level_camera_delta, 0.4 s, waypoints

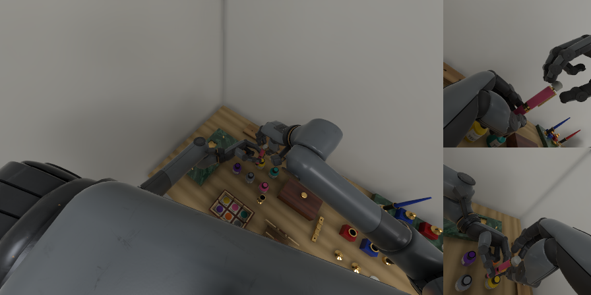R 146 498 290, -1 100 2, -39 -2 92, 25, tips 16 26 124, 25 67 125, 6 67 125, -13 41 65. L 144 586 296, 87 1 -50, -50 1 -87, 8, tips 16 -34 123, 25 -59 125, 6 -59 124, -14 -42 56. Base. Head 20 60. Camera 729, 0 87 50, 100 0 0

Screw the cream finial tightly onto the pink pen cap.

R501498499500405498499t500500500i500500500m500500500r500500501 L500500500500500500492t503478492i499513495m500510495r500501500 B500500500 E499499
